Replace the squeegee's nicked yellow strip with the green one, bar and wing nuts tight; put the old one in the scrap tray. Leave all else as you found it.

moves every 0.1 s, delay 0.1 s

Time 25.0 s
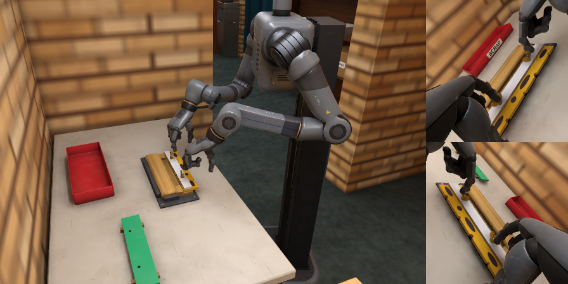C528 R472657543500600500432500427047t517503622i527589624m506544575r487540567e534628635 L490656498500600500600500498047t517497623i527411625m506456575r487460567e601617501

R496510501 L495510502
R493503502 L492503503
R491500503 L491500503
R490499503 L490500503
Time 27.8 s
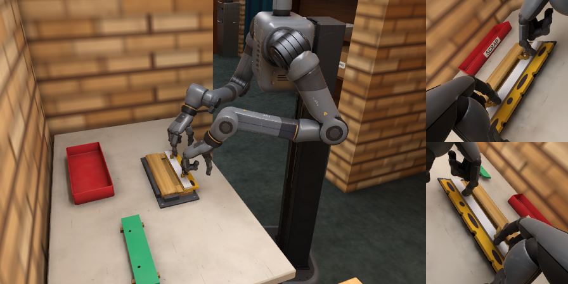C528 R471661544500600500432500427045t517503622i527586624m506544575r487540567e531626638 L487660500500600500600500498044t517497623i527416625m506456575r487460567e599619503

R487500501i500501500 L489500497i501493499
R488500497i500502500 L490500493i501493499
R489501494i501503500 L492500491i501493500
R490501492i501504500 L495500489
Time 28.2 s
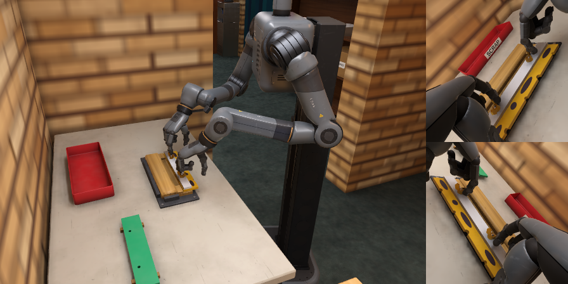C528 R466660543500600500432500427044t517503622i527584624m506544575r487540567e529626638 L483660499500600500600500497046t517497623i527412625m506456575r487460567e595621501

R493501491i501505500 L498500487
R495501489i501506500 L501500486i500498500
R499501487i501507499 L505500487
R503501487 L508500488i500501500
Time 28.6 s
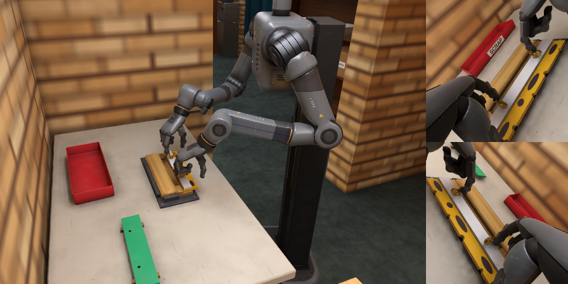C528 R464661540500600500431500427045t517503622i527587624m506544575r487540567e526625634 L482660494500600500600500497049t517497623i528407625m506456575r487460567e594621498

R507499489i501505499 L510500491i500503500
R509499491 L512500494i500505500
R511499493 L512500498i500506500
R512499496i500501500 L512500501i499507500
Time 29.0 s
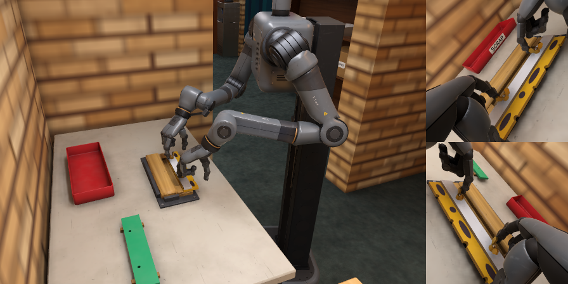C528 R466661537500600500431500427048t517503622i528592623m506544575r487540567e526626632 L486660491500600500600500497049t517497623i528405624m506456575r487460567e598619498

R513499499i500499500 L511500505i499508501
R513499502i500497500 L510500508i499508501
R511499505i500496501 L507500511i499508501
R509500508i500495501 L504500512
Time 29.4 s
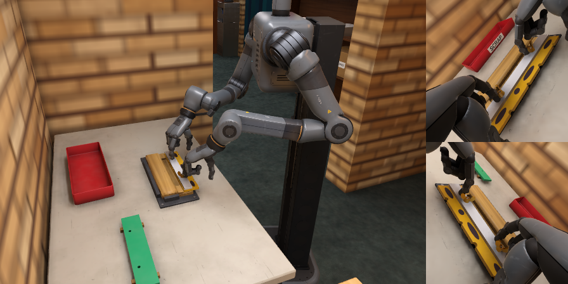C528 R471660536500600500431500427049t517503622i528594623m506544575r487540567e529627632 L490660493500600500600500498046t517496623i527412625m506456575r487460567e602617500

R506500510i500494501 L500499513
R502500511i499492501 L496499513
R499500512 L492500512i500498500
R496500511i500493500 L490500510i501496500
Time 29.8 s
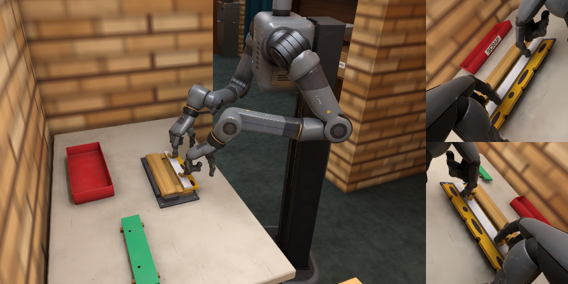C528 R473660540500600500432500427048t517503622i528591624m506544575r487540567e532627636 L489659498500600500600500498043t517497623i527417625m506456575r487460567e602617503

R493500510i500494500 L490500507i501494500
R491500508 L489500504i501493500e490506494
R489500505 L488500500i501492499e489505491
R488500503i500499500 L488500497i501492499
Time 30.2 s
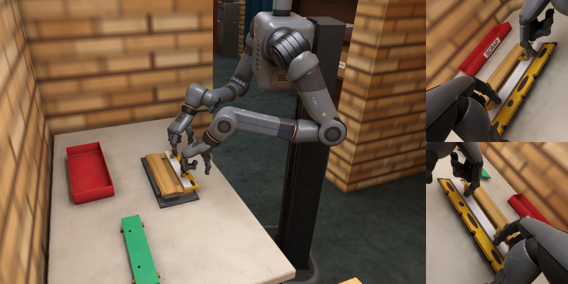C528 R471660544500600500432500427045t517503622i527585624m506544575r487540567e531626638 L485659500500600500600500498044t517497623i527415626m506456575r487460567e598620502

R488500500i500501500 L492501493i501493499
R491501497i500502500 L495501492
R494501497i501504500 Li500496500
hold
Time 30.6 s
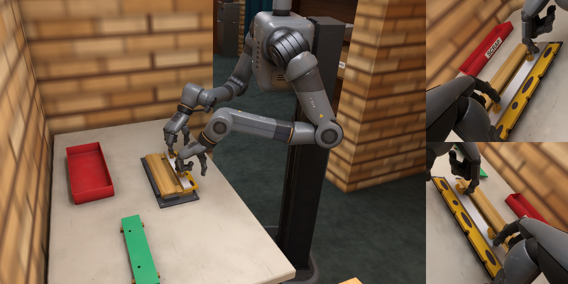C528 R467660544500600500432500427044t517503622i527584624m506544575r487540567e529626638 L483660498500600500600500497047t517497623i528410625m506456575r487460567e595621499

Ri501505499 Li500498500
Ri501505499
Ri501506499 Li500500499
Li500501500
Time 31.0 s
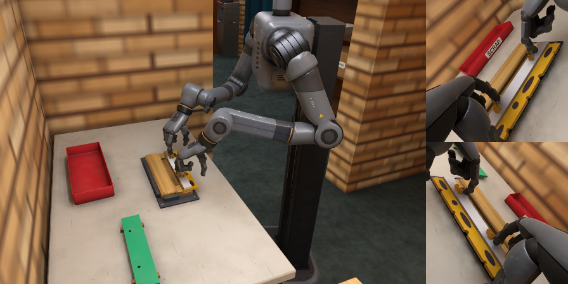C528 R467660544500600500432500427045t517503622i527586623m506544575r487540567e529626637 L483660498500600500600500497048t517497623i528408625m506456575r487460567e595621499

Ri501506500
hold
L499500498i500501500
R496500497 L498500496
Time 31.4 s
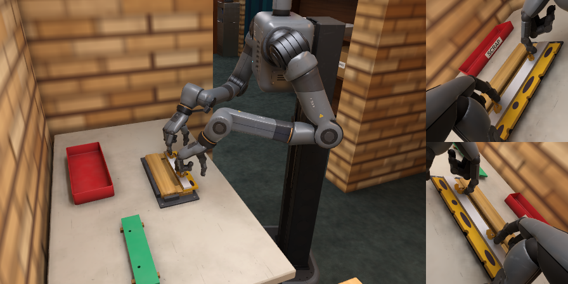C528 R467660544500600500432500427047t517503622i527589624m506544575r487540567e529626637 L482660498500600500600500497048t517497623i528409625m506456575r487460567e595621499

R494500495 L498500493i500502500
R493500493 L499500490
R494500491 L501500488
R496500489 L504500488
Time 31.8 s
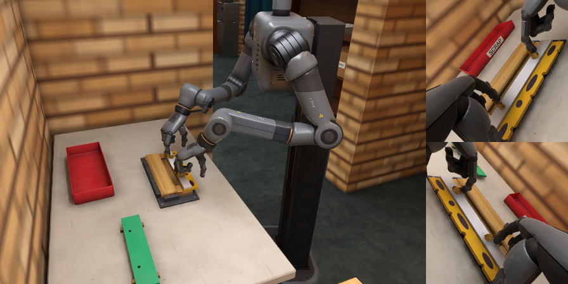C528 R465660542500600500432500427047t517503622i528590624m506544575r487540567e527625636 L482659495500600500600500497047t517497623i528410625m506456575r487460567e594621498

R500500487 L507500489i500502500
R504500488i500502500 L510500491i500503501
R507500490 L512500494i500504501
R509499492i500501500 L512500498i500506501
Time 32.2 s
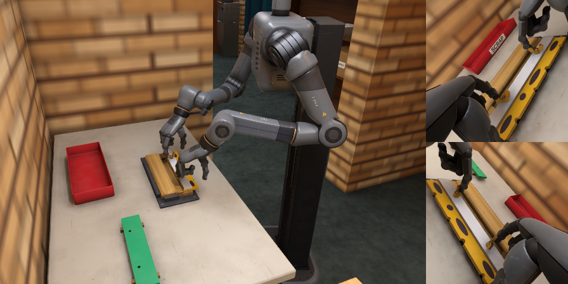C528 R465661538500600500431500427048t517503622i528591624m506544575r487540567e526625633 L485659492500600500600500497048t517497623i528407625m506456575r487460567e597619497

R510499494i500499500 L512501501
R511499496 L511501505i499507500
R512500499 L510500508i499507500
R512500502i500498500 L507500510
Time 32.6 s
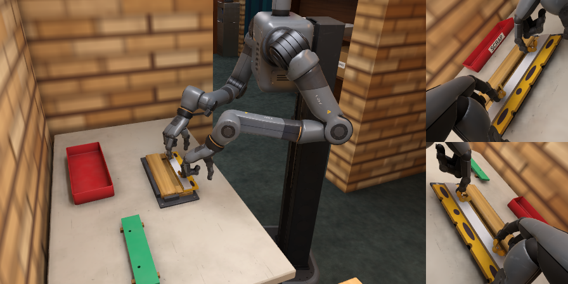C528 R468660536500600500431500427048t517503622i528592624m506544575r487540567e527626631 L489659492500600500600500498047t517497623i527411625m506456575r487460567e601617498

R511500505i500497500 L504500512
R509500508i500495500 L501500513
R506500510 L498500513
R503500511i500494500 L494500513i500498500
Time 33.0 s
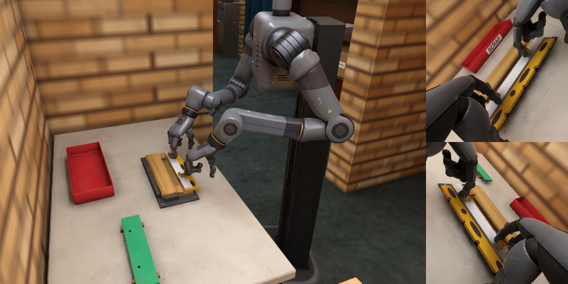C528 R473660538500600500432500427048t517503622i528592623m506544575r487540567e530627634 L490659496500600500600500498044t517497623i527416625m506456575r487460567e603616501

R500500511i500494501 L491500511i500497500
R497500511i500494501 L490500508i501496500
R495500510i500494501 L489500505i501495500
R492500509 L488500502i501494500
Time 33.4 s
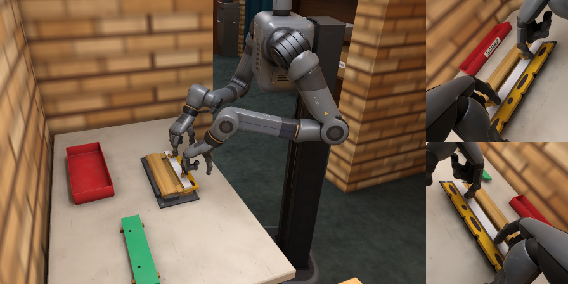C528 R472660542500600500432500427046t517503622i527588624m506544575r487540567e532627637 L487659500500600500600500498044t517497623i527416625m506456575r487460567e600618502

R490500507 L488500499i501493500
R488500504 L490500494i501493499
R487500501i500501500 L492501491i501493499
R488501498 L495501489
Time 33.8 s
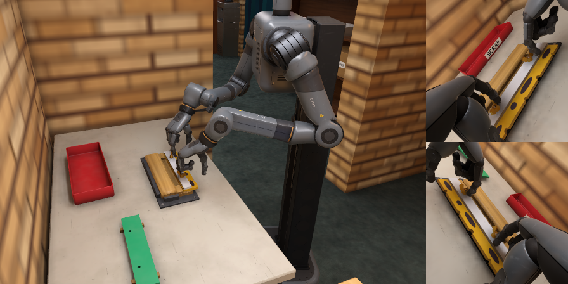C528 R469660544500600500432500427044t517503622i527584624m506544575r487540567e531626638 L483659499500600500600500497046t517497623i527412625m506456575r487460567e595621500

R489501495i501503499 L497500488
R490501493i501504499 L500500488
R491501492i501505499 L503500488i500501500
R494501490i501506500 L506500489
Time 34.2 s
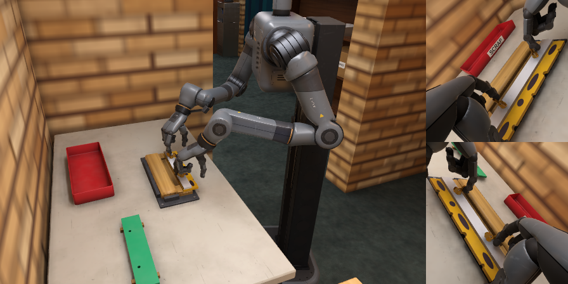C528 R465660542500600500432500427044t517503622i527584624m506544575r487540567e528625636 L482659494500600500600500497049t517497623i528406624m506456575r487460567e594621498

R498501488i501507500 L508500490i500504500
R502500488 L511500493i500505501
R506500489 L512500496i500506501
R509499490 L512500500i499507501
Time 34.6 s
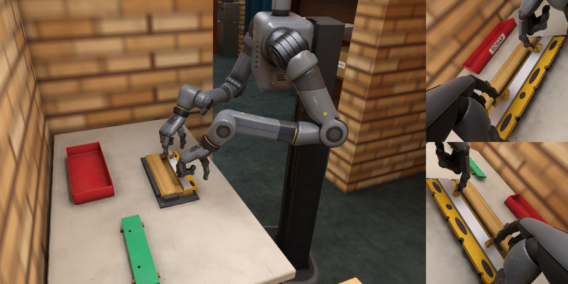C528 R464660539500600500431500427047t517503622i527590624m506544575r487540567e526625633 L486659491500600500600500497049t517497623i528405624m506456575r487460567e597619497

R510499493i500502500 L511500504i499508501
R511499495 L510501507i499509501
R512500497 L508501510
R513500500i500499500 L505500512i500506500
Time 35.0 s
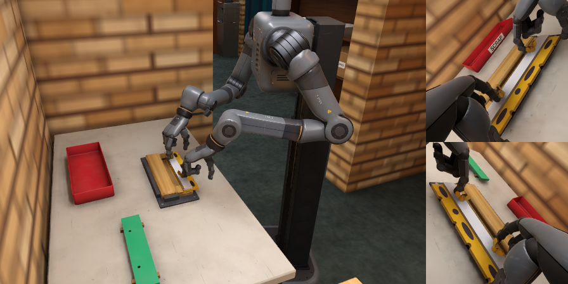C528 R468660536500600500431500427049t517503622i528593624m506544575r487540567e527626631 L490659493500600500600500498046t517497623i527412625m506456575r487460567e602616499

R512499504i500497500 L501499513
R509499507i500495500 L498499513i500501500
R506500509i500494500e503500510 L495500513i500498500
R504500510i500494500 L492501511i500496500
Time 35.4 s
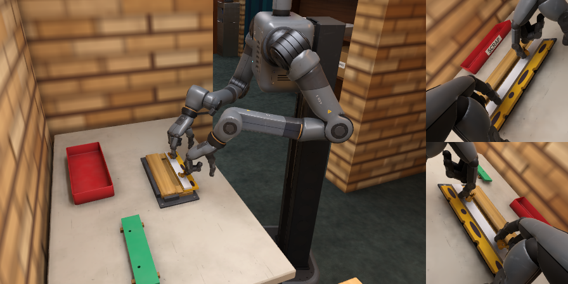C528 R472660538500600500431500427049t517503622i528593623m506544575r487540567e530627633 L490659497500600500600500498043t517497623i527417625m506456575r487460567e602616501

R501500511i500493501 L490501508i501495499
R498500510 L489501505i501494499
R496500510i500494501 L488501503i501493499
R493501509i500495500 L489501499i501493500
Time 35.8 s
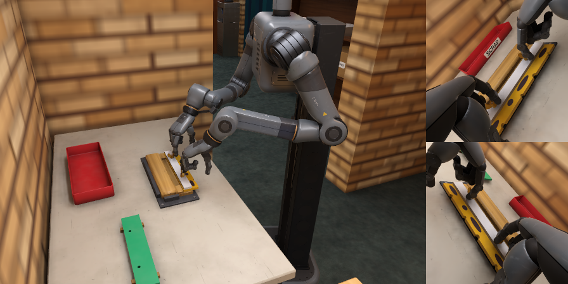C528 R473660541500600500432500427046t517503622i527589624m506544575r487540567e531627637 L486659500500600500600500498045t517497623i527415625m506456575r487460567e599619502

R490500507i500497500 L490500496i500497500
R489500505i500498500 L493500493i500501500
R489500503 L495500491i500502500
R488500500i500502500 L498500489
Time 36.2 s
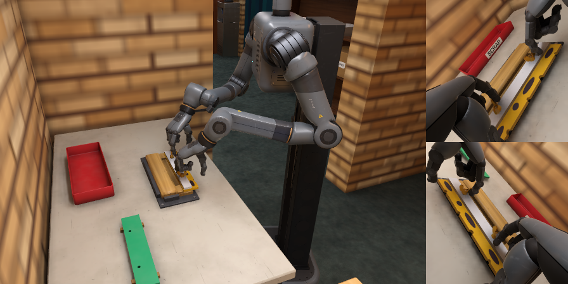C528 R469660544500600500432500427045t517503622i527585624m506544575r487540567e530626639 L482659498500600500600500498047t517497623i527410624m506456575r487460567e594621500

R488501497i500503500 L500500489
R492500494 L503500491
R496499494i500502500 L505499493
R499499496
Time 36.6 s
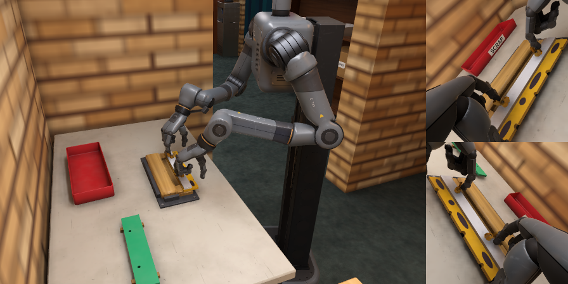C528 R465660543500600500432500427046t517503622i527588624m506544575r487540567e527625637 L483659493500600500600500498047t517497623i527411625m506456575r487460567e594621498

Ri500501500
hold
R499500500
hold
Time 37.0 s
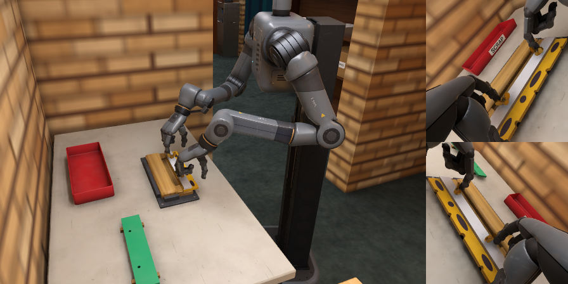C528 R465660542500600500432500427046t517503622i527588624m506544575r487540567e527625636 L483659493500600500600500498047t517497623i527411625m506456575r487460567e595620498

R499500497 L503500497
R498500495 L505500495
R498500493 L507500496
R500499492 L508500498
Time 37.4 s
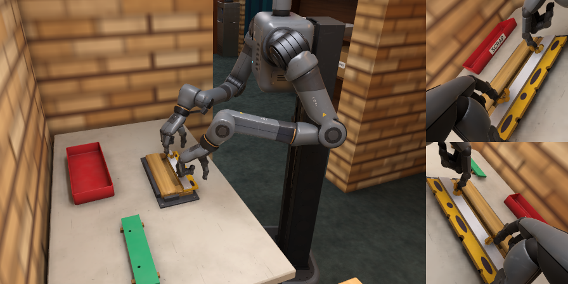C528 R464660540500600500432500427046t517503622i527588624m506544575r487540567e526625635 L485659492500600500600500498047t517497623i527411625m506456575r487460567e596620497

R502500492 L509500499
R504500493 L509500501
R506500494 L508500504
R507500495 L507500506
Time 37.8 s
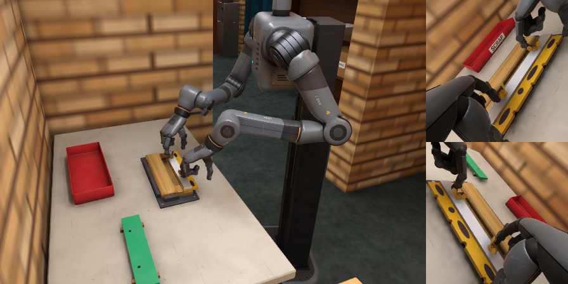C528 R465660537500600500432500427046t517503622i527588624m506544575r487540567e525625632 L488659492500600500600500498047t517497623i527411625m506456575r487460567e600617498

R508500497 L505500507
R509499498 L503500507e503500509
R508500500 L501500508
R507501502 L500500508
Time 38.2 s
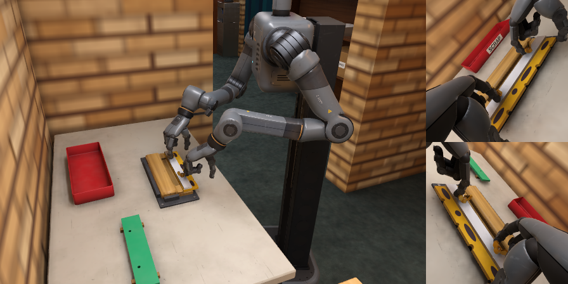C528 R469660536500600500432500427046t517503622i527589624m506544575r487540567e527626632 L490659495500600500600500498047t517497623i527411625m506456575r487460567e602616501

R505500503 L499500506
R504499501 L499499504
R503495496 L503495502
R502492492 L508491501
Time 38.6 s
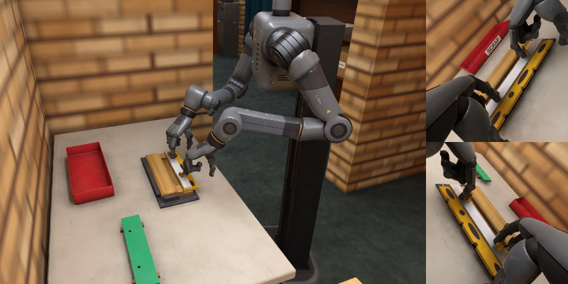C528 R471660537500600500432500427046t517503622i527589624m506544575r487540567e529626633 L490659497500600500600500498047t517497623i527411625m506456575r487460567e602617502

R501493493 L507494500
L503498500
hold
hold
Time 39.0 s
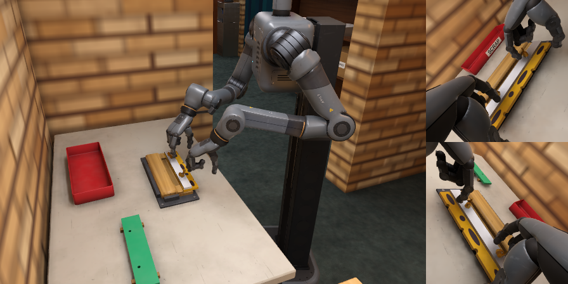C528 R471658534500600500432500427046t517503622i527589624m506544575r487540567e528626631 L492657497500600500600500498047t517497623i527411625m506456575r487460567e604615503

R497497500499500500500t500502498i500498496 L499494500t500497500i500504500
R495494499498500501500t500507492i500492489 L498488500t500492500i499510500e496504507
R492495499t500512486i499489486 L494486500t500488500i499513500e490508508
R490498499499500501500t500511487i499490489 L488488499t500489500i499513500e486510497
